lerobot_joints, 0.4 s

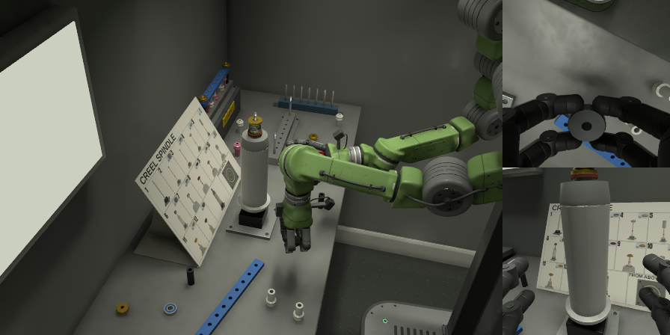R joints -30 -30 15 101 91 19 -8, 506 -36 971, 97 23 -9, 23 -97 0, 110, tips 18 -63 147, 18 63 147, -18 63 147, -18 -63 147. L joints -4 -23 73 47 140 119 72, 474 171 879, 0 0 -100, -32 95 0, 6, tips 18 12 130, 18 -10 131, -18 -11 131, -18 12 130. Torso joints 781. Base. Camera 415 1080 1812, 14 -78 -61, -98 -19 1
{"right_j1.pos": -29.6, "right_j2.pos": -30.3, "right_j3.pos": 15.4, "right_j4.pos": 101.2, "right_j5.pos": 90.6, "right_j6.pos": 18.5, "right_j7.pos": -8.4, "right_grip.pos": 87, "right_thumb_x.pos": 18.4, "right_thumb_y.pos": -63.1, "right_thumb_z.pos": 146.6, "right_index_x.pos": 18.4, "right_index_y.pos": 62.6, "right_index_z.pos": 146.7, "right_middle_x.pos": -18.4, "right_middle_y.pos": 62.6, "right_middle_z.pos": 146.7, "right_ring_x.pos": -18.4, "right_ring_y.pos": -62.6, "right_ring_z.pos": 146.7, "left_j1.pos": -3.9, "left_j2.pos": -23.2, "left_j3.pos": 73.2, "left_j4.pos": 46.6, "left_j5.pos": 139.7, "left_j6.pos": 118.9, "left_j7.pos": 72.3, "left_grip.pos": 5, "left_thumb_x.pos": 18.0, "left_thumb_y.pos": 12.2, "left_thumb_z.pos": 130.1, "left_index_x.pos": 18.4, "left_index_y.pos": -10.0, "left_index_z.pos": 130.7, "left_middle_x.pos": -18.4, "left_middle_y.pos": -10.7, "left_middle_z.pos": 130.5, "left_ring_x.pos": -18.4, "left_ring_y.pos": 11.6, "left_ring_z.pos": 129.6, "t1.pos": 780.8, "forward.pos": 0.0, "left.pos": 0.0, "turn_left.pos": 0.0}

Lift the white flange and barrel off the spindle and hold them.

{"right_j1.pos": -29.6, "right_j2.pos": -31.5, "right_j3.pos": 17.2, "right_j4.pos": 101.0, "right_j5.pos": 92.3, "right_j6.pos": 18.6, "right_j7.pos": -10.3, "right_grip.pos": 87, "right_thumb_x.pos": 18.4, "right_thumb_y.pos": -62.7, "right_thumb_z.pos": 146.2, "right_index_x.pos": 18.4, "right_index_y.pos": 62.9, "right_index_z.pos": 146.7, "right_middle_x.pos": -18.4, "right_middle_y.pos": 63.0, "right_middle_z.pos": 146.7, "right_ring_x.pos": -18.4, "right_ring_y.pos": -63.0, "right_ring_z.pos": 146.7, "left_j1.pos": -3.9, "left_j2.pos": -23.5, "left_j3.pos": 73.7, "left_j4.pos": 46.9, "left_j5.pos": 139.2, "left_j6.pos": 119.8, "left_j7.pos": 71.8, "left_grip.pos": 0, "left_thumb_x.pos": 18.0, "left_thumb_y.pos": 9.0, "left_thumb_z.pos": 128.4, "left_index_x.pos": 18.4, "left_index_y.pos": -2.4, "left_index_z.pos": 126.8, "left_middle_x.pos": -18.4, "left_middle_y.pos": -3.1, "left_middle_z.pos": 126.9, "left_ring_x.pos": -18.4, "left_ring_y.pos": 3.4, "left_ring_z.pos": 125.3, "t1.pos": 736.5, "forward.pos": -0.2, "left.pos": 0.0, "turn_left.pos": 0.0}
